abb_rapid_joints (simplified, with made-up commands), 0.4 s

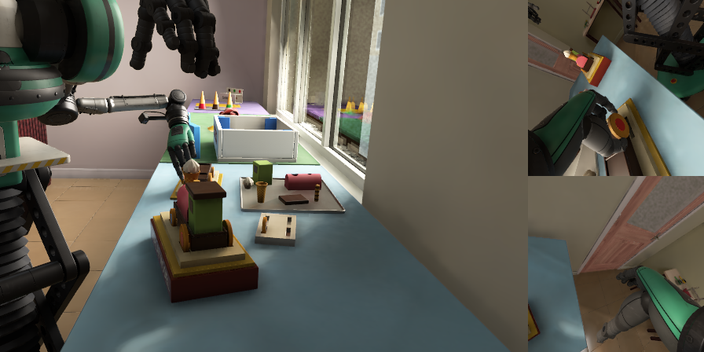R joints 112 17 -85 95 -107 91 -102, 484 52 1194, 0 0 -100, 100 0 0, 96, tips 15 -12 123, 21 106 124, 4 106 125, -13 107 122, -28 104 102. L joints -53 0 81 106 97 -99 -120, -35 511 880, 21 14 -97, -67 74 -4, 32, tips 12 -15 124, 15 -77 126, 6 -45 63, -10 -43 55, -22 -42 51. Torso joints 316. Base. Camera 849 -245 1198, -59 76 -27, 78 62 5
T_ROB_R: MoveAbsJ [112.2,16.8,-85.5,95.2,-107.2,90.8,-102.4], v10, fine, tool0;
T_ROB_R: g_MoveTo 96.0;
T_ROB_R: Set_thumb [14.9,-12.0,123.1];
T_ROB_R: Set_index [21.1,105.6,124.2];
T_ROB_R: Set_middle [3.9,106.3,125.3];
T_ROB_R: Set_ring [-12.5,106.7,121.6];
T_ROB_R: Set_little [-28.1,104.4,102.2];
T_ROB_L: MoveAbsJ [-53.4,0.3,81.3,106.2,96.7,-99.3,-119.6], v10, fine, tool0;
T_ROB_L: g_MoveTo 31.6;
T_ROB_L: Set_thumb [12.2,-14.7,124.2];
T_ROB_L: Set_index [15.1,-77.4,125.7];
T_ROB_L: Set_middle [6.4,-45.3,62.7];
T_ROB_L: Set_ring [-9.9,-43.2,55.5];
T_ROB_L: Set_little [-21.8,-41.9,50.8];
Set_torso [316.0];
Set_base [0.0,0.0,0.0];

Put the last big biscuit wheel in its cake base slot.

T_ROB_L: MoveAbsJ [-52.3,-1.5,81.2,105.8,96.2,-97.8,-122.3], v30, fine, tool0;
T_ROB_L: g_MoveTo 16.8;
T_ROB_L: Set_thumb [13.2,-25.4,123.3];
T_ROB_L: Set_index [16.0,-66.8,124.5];
T_ROB_L: Set_middle [6.5,-44.5,63.2];
T_ROB_L: Set_ring [-10.2,-42.6,55.6];
T_ROB_L: Set_little [-21.5,-41.8,50.8];
Set_base [-0.2,0.0,0.0];
